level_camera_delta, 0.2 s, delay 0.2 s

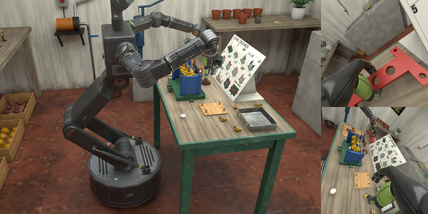R 225 557 1259, -2 100 0, 42 1 91, 44, tips 15 17 124, 24 77 125, 6 76 125, -10 40 66, -21 39 60. L 355 753 2022, -1 100 0, -97 -1 -24, 46, tips 15 -17 124, 23 -78 125, 6 -78 125, -10 -42 57, -21 -40 52. Base. Camera 1615, 0 50 86, 100 0 0

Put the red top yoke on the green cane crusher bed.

R500500500500500500501t500500500i500500500m500500500r500499500l501500500 L500489500500500500485t502469492i499516497m500516496r500499499l500500500 B500500500
